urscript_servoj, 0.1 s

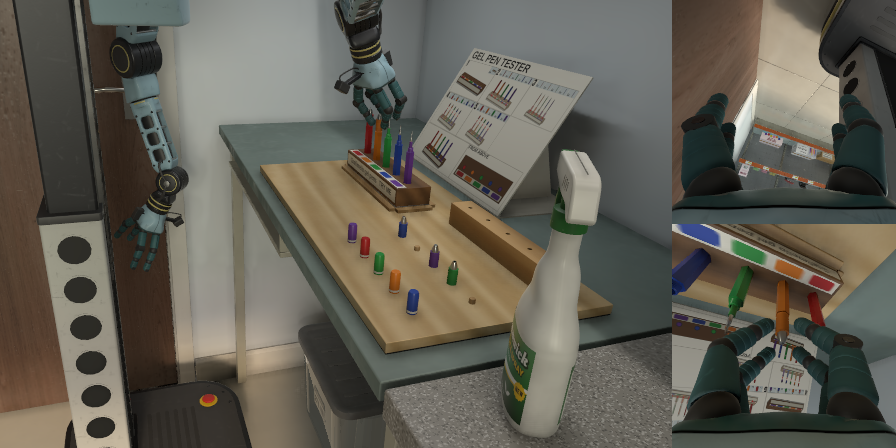R joints 87 35 -110 107 58 -57 -28, 501 -74 1059, 39 15 -91, -38 93 -1, 19, tips 18 -18 131, 19 18 131, -19 18 131, -19 -18 131. L joints -13 22 -51 45 -147 49 -46, -20 283 643, -51 8 -86, 27 -93 -25, 112, tips 19 66 131, 19 -66 131, -19 -66 131, -19 66 131. Torso joints 898. Base. Camera 15 -1149 1323, 32 86 -40, 94 -32 5
servoj([1.5225, 0.6189, -1.9113, 1.8748, 1.0136, -1.0015, -0.4892]) # right
rq_move(211) # right
set_thumb([0.018, -0.018, 0.131]) # right
set_index([0.019, 0.018, 0.131]) # right
set_middle([-0.019, 0.018, 0.131]) # right
set_ring([-0.019, -0.018, 0.131]) # right
servoj([-0.2192, 0.3774, -0.8842, 0.7785, -2.5661, 0.8489, -0.7978]) # left
rq_move(0) # left
set_thumb([0.019, 0.066, 0.131]) # left
set_index([0.019, -0.066, 0.131]) # left
set_middle([-0.019, -0.066, 0.131]) # left
set_ring([-0.019, 0.066, 0.131]) # left
set_torso([0.898])
set_base([0.000, 0.000, 0.0000])

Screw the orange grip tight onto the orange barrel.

servoj([1.5632, 0.6750, -1.9545, 1.8221, 1.2670, -0.7865, -1.1300]) # right
rq_move(217) # right
set_thumb([0.018, -0.015, 0.131]) # right
set_index([0.019, 0.015, 0.132]) # right
set_middle([-0.019, 0.016, 0.131]) # right
set_ring([-0.019, -0.016, 0.131]) # right
servoj([-0.2186, 0.3768, -0.8842, 0.7767, -2.5656, 0.8481, -0.7990]) # left
set_base([0.000, 0.000, -0.0001])
